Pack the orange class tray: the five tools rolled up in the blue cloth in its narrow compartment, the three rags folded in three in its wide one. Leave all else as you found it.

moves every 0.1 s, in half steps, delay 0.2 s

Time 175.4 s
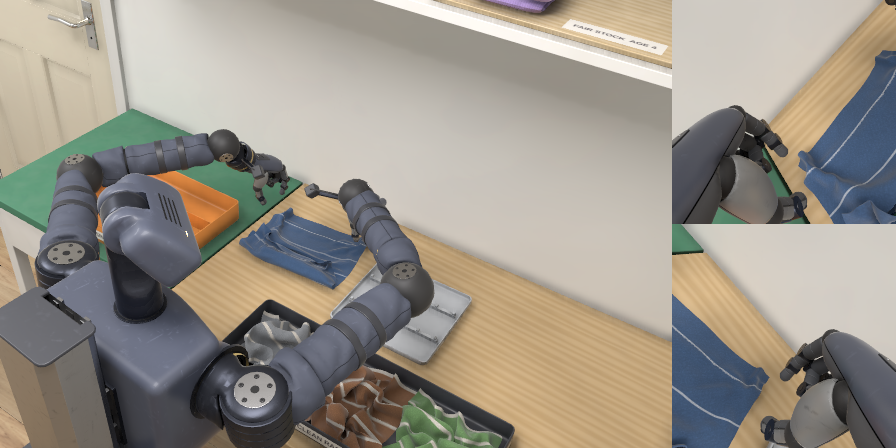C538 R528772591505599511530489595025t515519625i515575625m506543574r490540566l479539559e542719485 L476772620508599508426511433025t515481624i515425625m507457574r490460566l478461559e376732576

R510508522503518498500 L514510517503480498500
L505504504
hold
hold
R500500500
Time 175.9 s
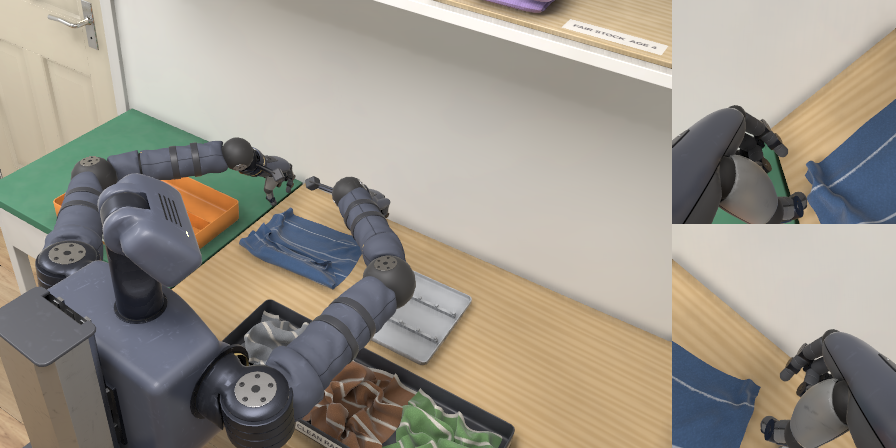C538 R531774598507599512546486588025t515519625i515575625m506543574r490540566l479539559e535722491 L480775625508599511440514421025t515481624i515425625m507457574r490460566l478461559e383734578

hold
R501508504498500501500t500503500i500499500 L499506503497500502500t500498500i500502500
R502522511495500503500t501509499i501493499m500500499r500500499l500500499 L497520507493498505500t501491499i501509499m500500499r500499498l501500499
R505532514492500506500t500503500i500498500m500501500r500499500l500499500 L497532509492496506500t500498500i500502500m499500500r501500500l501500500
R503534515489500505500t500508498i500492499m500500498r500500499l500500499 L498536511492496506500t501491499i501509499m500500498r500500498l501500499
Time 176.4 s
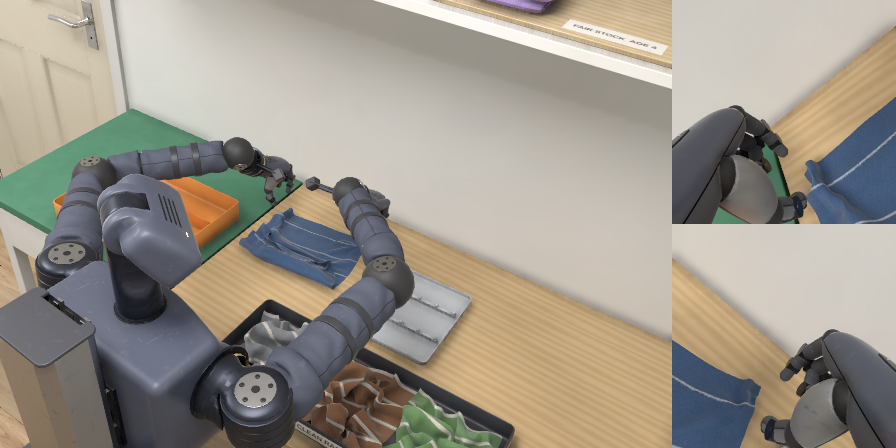C538 R531775598506599511546487588024t515520625i515575625m506543574r490540566l479539559e535722492 L480775625507599510440512421024t515480624i515426625m507457574r490460566l478461559e383734578

R503534515491500504500t499497500i499501500m500500501r500500501l500500501 L497534509492498506500t499503501i499498501m500499501r500500501l500500501
R503532515492500506500 L497534509492498506500e516500501
R505530511493500505500i500503501e468532520 L497530507493498505500e510500500
R502524506 L499522503t500502500
R500520500 L500520500
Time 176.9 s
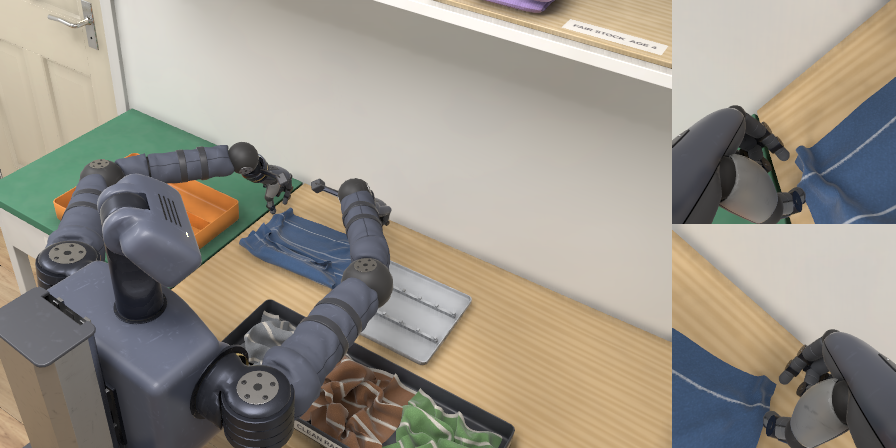C538 R532785602501600503546497589019t515523624i515571625m506543574r490540566l479539560e526729498 L479785628502600502442503419020t515477624i515429626m507456574r490460566l479461559e387736578

R502516499 L500516500
R502514499 L500514500
R500512500 L500512500
R500510500 L500510500
R500508500 L500508500
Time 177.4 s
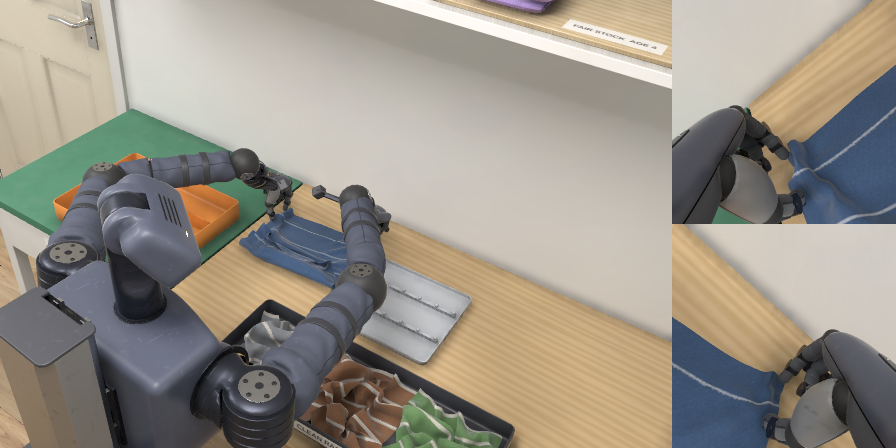C538 R532790602501600502546498589021t515522624i515572626m506543575r490540567l479539560e524734499 L479790628501600502442502419022t515478624i515428626m507456574r490460566l479461560e388737578

L499506498
R499502498
hold
hold
hold
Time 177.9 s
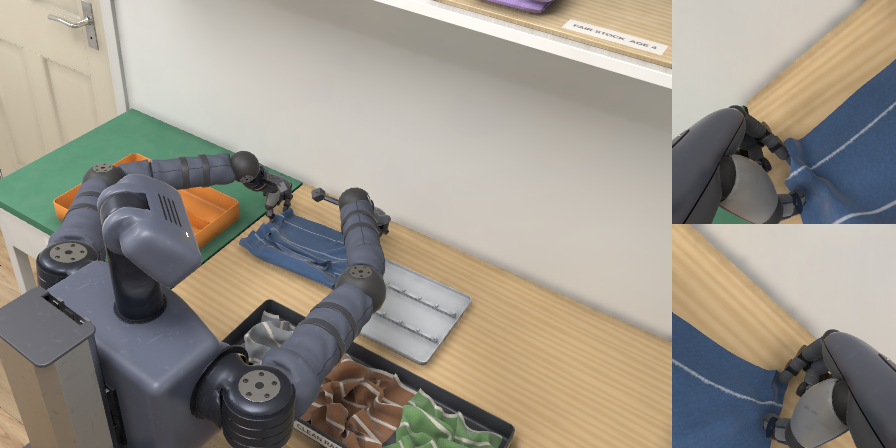C538 R532791602501600502546498589021t515522624i515572626m506543575r490540567l479539560e524735499 L478791628502600502442502419021t515478624i515428626m507456574r490460566l479461560e388738578

Rt501504501i500494500 Lt500496500i500507499
R499500498 L498500497
R498502497t500505500
R498502497t500506500i500494500 L498502497t500496500i500504500
R497502495t500506500i500494500 L499502496i500504500
Rt500505500i500494500 L498502497t500497500
R498502497t500505500i500493500e504508499 L498502497t500497500i500504500
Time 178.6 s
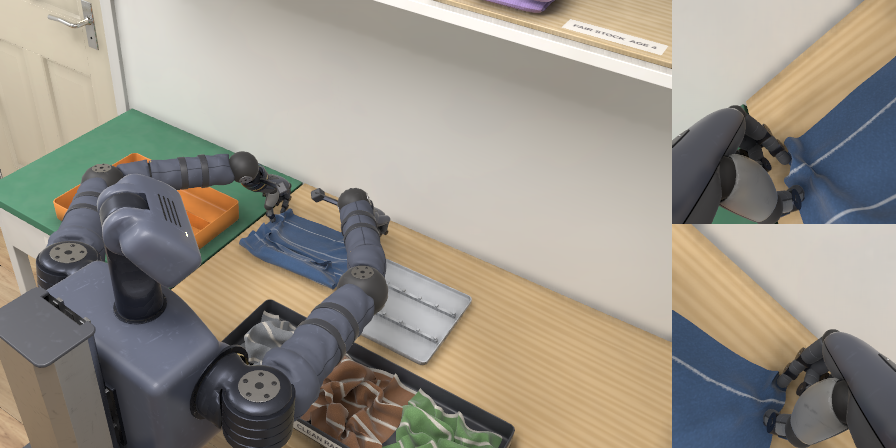C538 R532791602501600502546498589013t515526625i516566626m506543575r490540567l479539560e525734499 L478791627501600502442502419013t515474624i515435625m507456574r490460566l479461560e387738578

R498502497t500506500i500494500e507512493 L498502497t500497500i500504500
R499502496t500506500i501493500 L498502497t500497500
R499502496t501506500i501493500 L498500497t500497500i500504500
R498502497t500506499i501493499 L498500497t500497500i500504500
R498502497t500506499i501493498 L498500497t500497500i500504500
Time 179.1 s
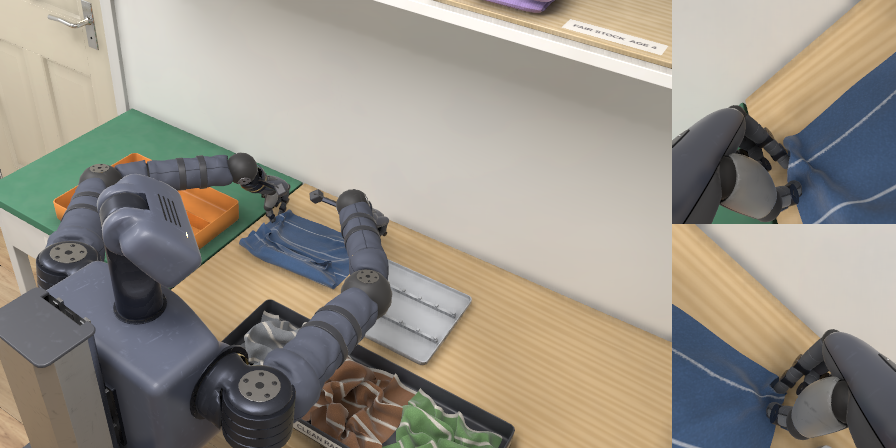C538 R531791600501600502546498589001t515534625i516557626m506543575r490540567l479539560e527736497 L477791626501600502442502419005t515469624i516441625m507456575r490460566l479461560e386738577

R498502497t500506499i501494498 L498502497t500497500i500505500
R498502497t500506500i500498500 L498502497t500497501i500505500
Rt501507497i502491497m500500499r500500499l500500499 Lt500497501i501505500
Rt502519492i504478491m500500497r500500497l500500498 Lt500497501i501506499
Rt504531485i507467483l501500497 Lt500495500i501506498
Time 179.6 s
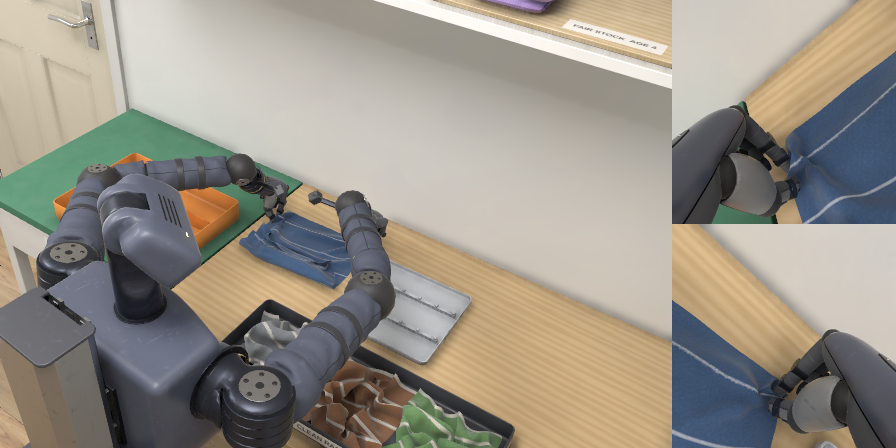C538 R530791599501600502546498589000t515539625i516554626m506543575r490540567l479539560e528735497 L477791625502600502442502419000t515464624i516446626m507456575r490460566l479461560e385738577

Rt504535483i507466481m500500497r500500497 Lt500493499
Rm500500497r500500497l501501497 Lt500493499i500502499
Rm500500497r500500497 Lt501485495i502514495m500501498r500500499l500500499
Rm500500497r500500497l500500498 Lt503474489i505526488m500500497r500500497l501500497
Rm500500497r500500497l500500498 Lt505467482i508535481
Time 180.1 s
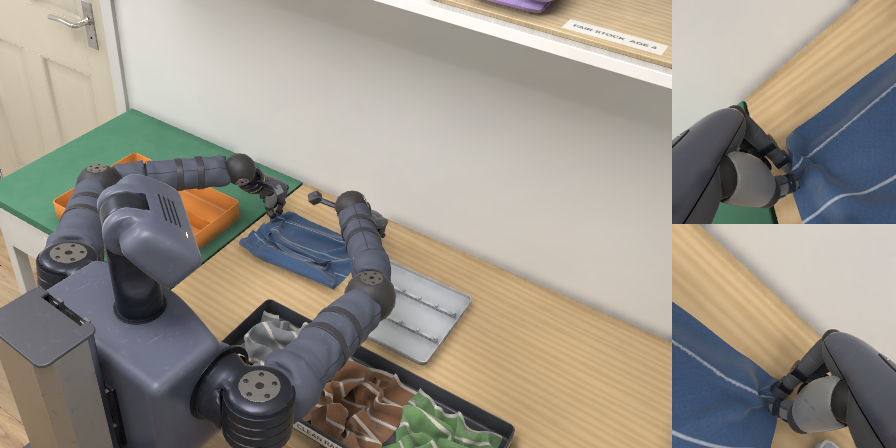C538 R530791599501600502546498589000t515539625i517551626m506543571r490540563l479540557e528735497 L476791625502600502442502419000t515462625i516446626m507456575r490460566l479461560e385738577

Rm500500497l500500498 Lt505466483m500500497r500500497
Rm500500497r500501497l500501498 Li507535481m500500497r500500497l501500498
R502500499m500500497l500501498 L502500499m500500497l501500498
R501490497 L499494498m500500497r500500497l500500498
R498478494502500499500m500501498r499501498 L497484495502500499500m500500497r500500497l500500498
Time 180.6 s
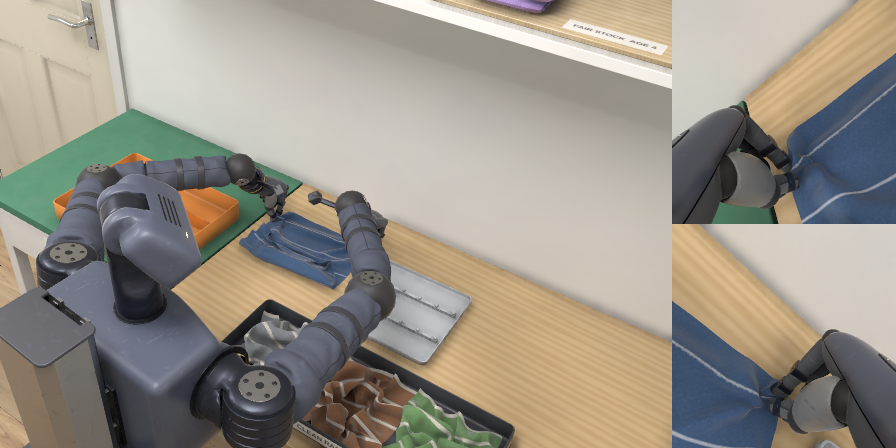C538 R530791599501600502546498589000t514539625i517551626m506544566r490540559l479540553e528735497 L476791625502600502442502419000t515461625i516447626m507456570r490460563l479461556e385738577

R495470493503500498500l500501499 L495476496503500498500m500500497l500500498
R494470492503500498500r499501499 L494476495m500500497r500499497l500499498
R496472491m500501499r500502499 L494478495502500499500m500500497l500499498
R497472492502500499500 L497480495503500498500
R495474489503500498500 L495480493m500499498r500499499l500499499
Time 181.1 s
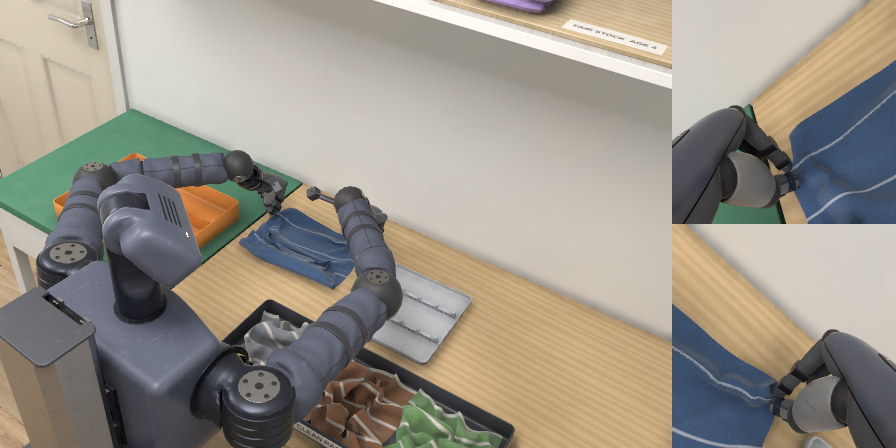C538 R530786598502600504546496589000t514539625i517551626m506545563r490542556l478542551e531733495 L476787624502600503442504419000t515461625i517448626m507456566r490460559l479460553e383737577

R493478486503500498500 L492482491503500498500
R491478484504500499500 L490482490l500499499
R491478484 L489482488502500499500r499499499
R491480484502500499500 L490484490503500498500
R493480486502500499500 L490484490r500499499
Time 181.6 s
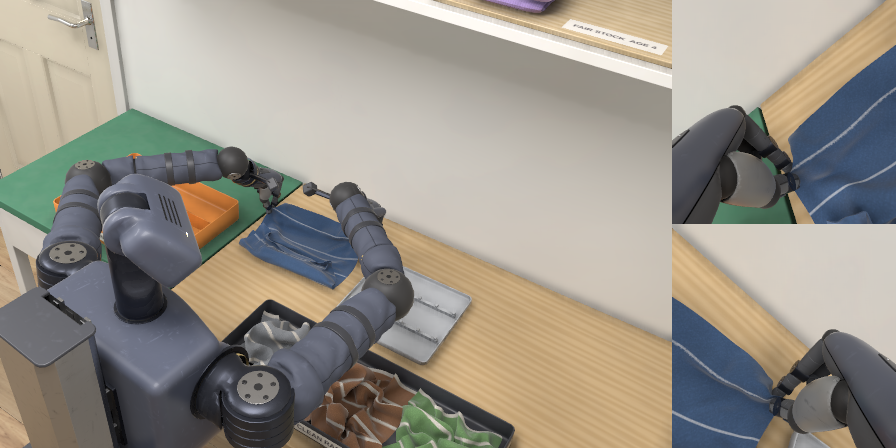C538 R528779595504600507546492588000t514539625i517551626m506545562r490543556l478542551e536729491 L474782622504600506442507419000t515461625i517448626m507455563r490459557l478459551e380736577

R493478486503500498500 L490484490503500498500r500499499
R491478484e513478487 L490484490
R491482480502500499500e514484485 L488488486502500499500
R487486477503500498500e516490481 L487490485503500498500
R487490477 L487492485e479494495
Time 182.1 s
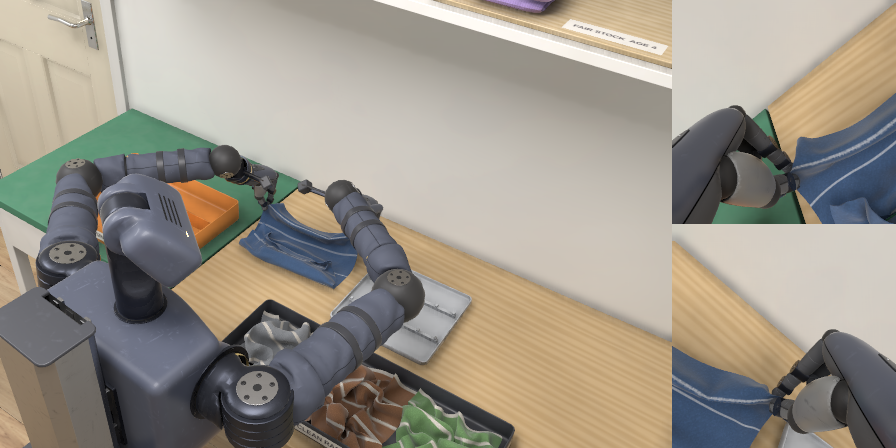C538 R526773591505599509546490588000t514539625i517551626m506545562r490543556l478542551e540725488 L471778619506599508442510419000t515461625i517448626m507455563r490457556l478458551e375734576

R487488477502500499500 L487490485502500499500e482492495
R487486477502500499500 L488490482503500498500e482492495
R489490476503500498500 L488494482
R487486477 L489490483502500499500
R488488479502500499500 L488490486503500498500
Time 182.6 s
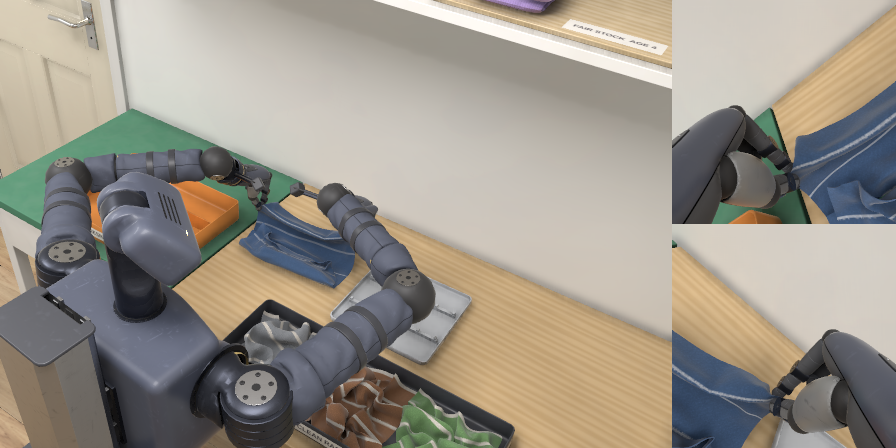C538 R523770585506599512546487588000t514539625i517551626m506545562r490543556l478542551e543722484 L468775615508599511443514419000t515461625i517448626m507455563r490457556l478458551e370733575

R493492486 L492494491
hold
hold
hold
hold
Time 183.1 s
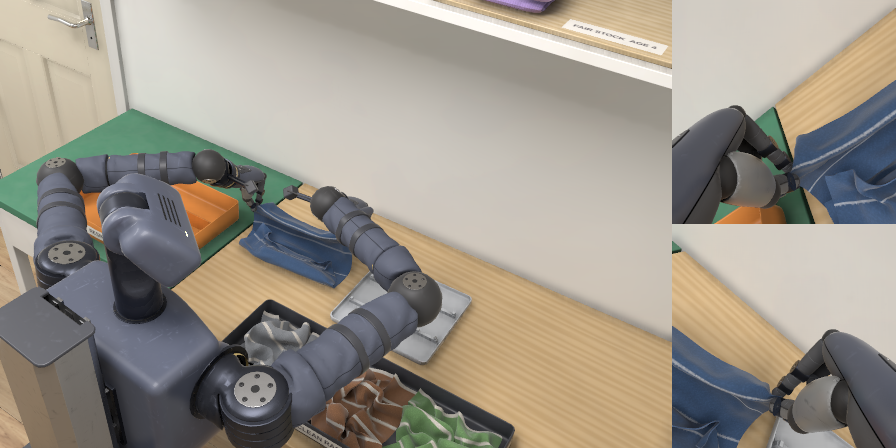C538 R520767580508599514546484588000t514539625i517551626m506545562r490543556l478542551e546721481 L466773612509599513443516420000t515461625i517448626m507455563r490457556l478458551e367733574

hold
hold
R499500498502500499500 L499500498
R493500490 L494500492502500499500
R488502482504500499500 L490500485
R484502477 L488500482503500498500
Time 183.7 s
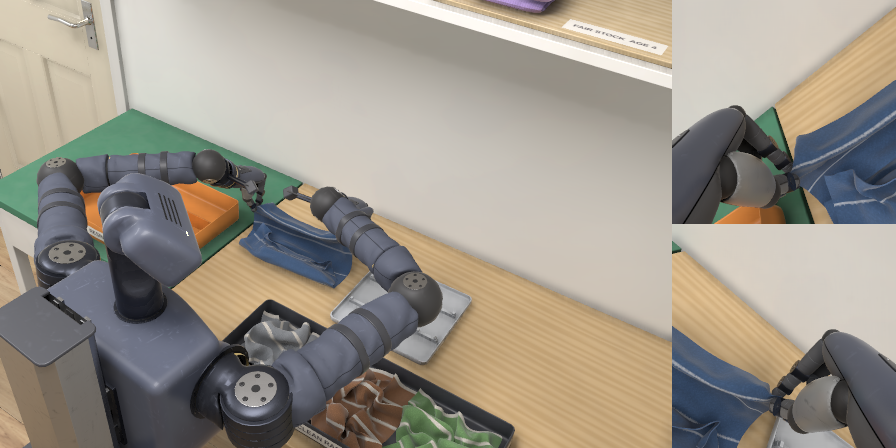C538 R520768580508599514546484587000t514539625i517551626m506545562r490543556l478542551e546721481 L465774612509599513443516420000t515461625i517448626m507455563r490457556l478458551e367733574

R486502476503500498500 L489500481503500498500
R484500477 L489502483
R484502477502500499500 L487502485502500499500
R484502477502500499500 L488502482503500498500
R486502476503500498500 L489502481503500498500
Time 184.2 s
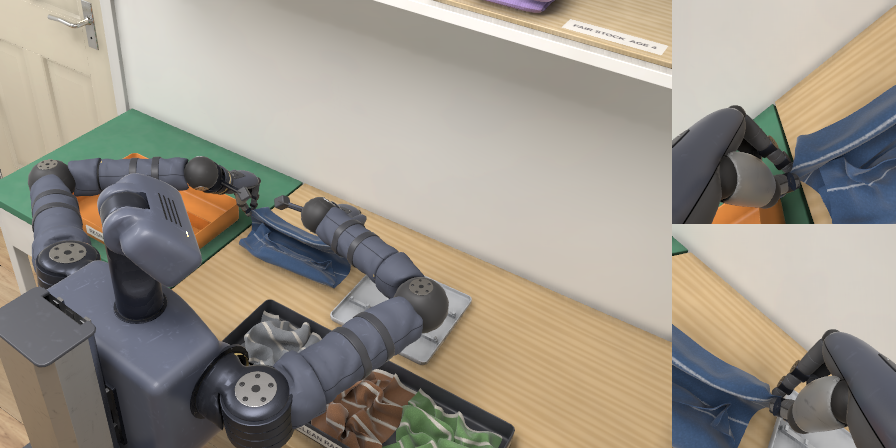C538 R516768574509598517546481587000t514539625i517551626m506545562r490543556l478542551e548722478 L462774607511598515443519420000t515461625i517448626m507455563r490457556l478458551e363733572

R487506477 L489504483503500498500
R486512480502500499500e504502495 L489506483
R486514480503500498500e504500495 L489510483502500499500
R486512480 L489510483503500498500
R486512480504500499500 L490508482
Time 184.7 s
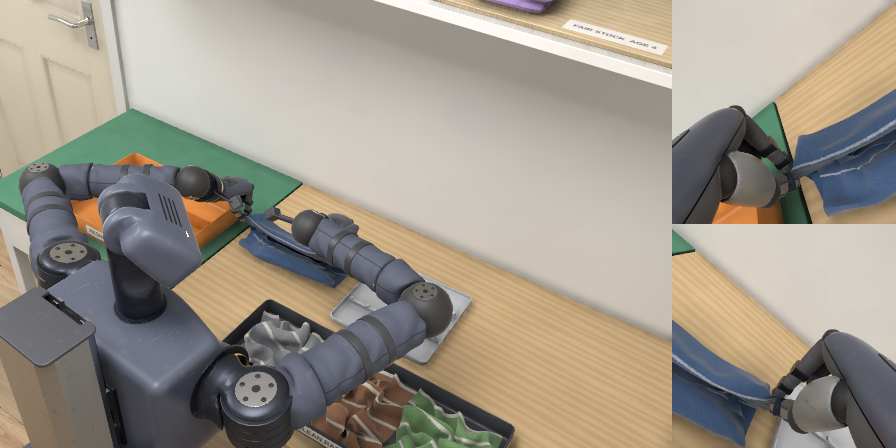C538 R512770568510598519545478586000t514539625i517551626m506545562r490543556l478542551e550722476 L459775603513598518443522421000t515461625i517447626m507455563r490457556l478458551e358734570

R485514479 L489508483503500498500
R487514477502500499500 L489510483
R486516480503500498500 L490512485502500499500
R488520482 L491514487503500498500
R491524484502500499500 L491518487
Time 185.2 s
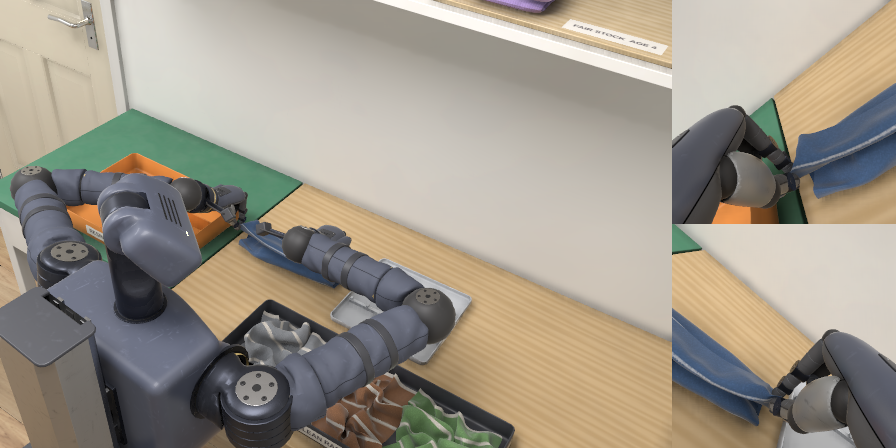C538 R509774563512597523545475586000t514539625i517551626m506545562r490543556l478542551e551724475 L457778598515597521444525421000t515461625i517447626m507455563r490457556l478458551e354735568

R490526485503500498500 L493518486502500499500
R490528485e501512502 L493518486503500498500
R490526485502500499500e499508503 L491520487
R491524487502500499500 L492518488502500499500
R493516490502500499500 L495512493
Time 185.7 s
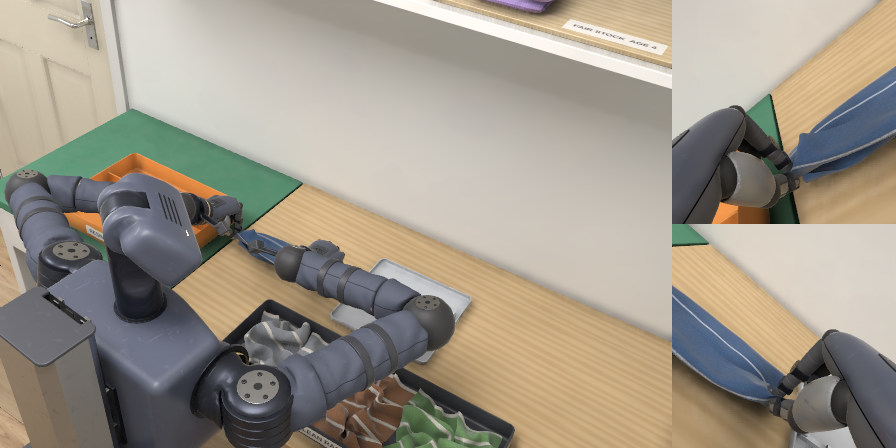C538 R506780559513596525544472585000t514539625i517551626m506545562r490543556l478542551e551728475 L454782595516596523444528422000t515461625i517447626m507455563r490457556l478458551e352736566

R498506497
L500500500
hold
R500500500 L499500498
R499508498 L499508498502500499500
R498516497502500499500 L498514497
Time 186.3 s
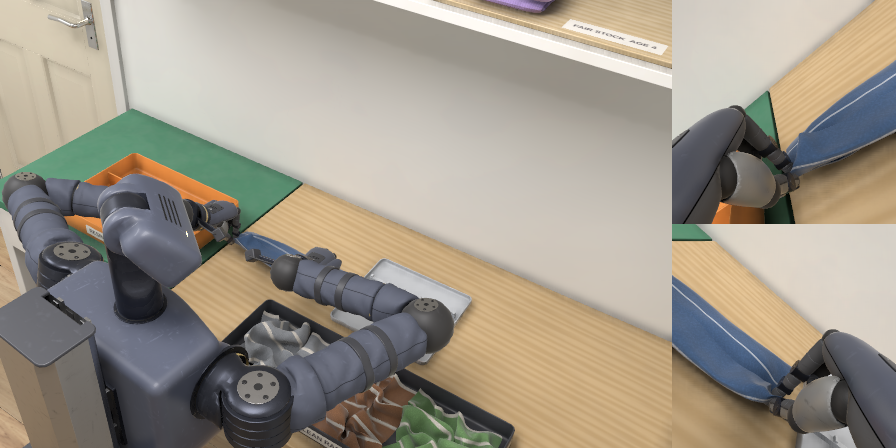C538 R505783557514596526544471585000t514539625i517551626m506545562r490543556l478542551e551730475 L453784594516596524444529422000t515461625i517447626m507455563r490457556l478458551e351737566

R497522495 L497518495502500499500
R497522495502500499500 L497518495
R498522494 L497516495502500499500
R498520494 L497516495
hold
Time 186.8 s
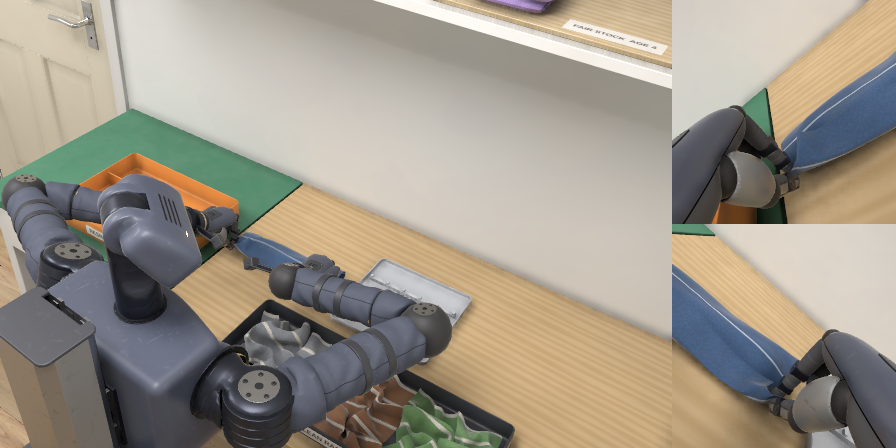C538 R504788556514595527544469584000t514539625i517551626m506545562r490543556l478542551e551733475 L453788593517595525445530422000t515461625i517447626m507455563r490457556l478458551e350738565

R499504498
L500500500
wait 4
R499498498498500501500t505529486i506471484m500499501r500499501l500500501 L499498498498500501500t504470486i506530485m500500501r500500501l500500501
R501496497497500502500t503512494i502489494m500499505r500497503l501498503 L498498497495500503500t502487494i502512494m500501505r500501502l500500503
R501496494495500503500t501494499i499508499m500499507r500497505l501499505 L495496496495500503500t501505498i499491500m500499507r500502505l501502507
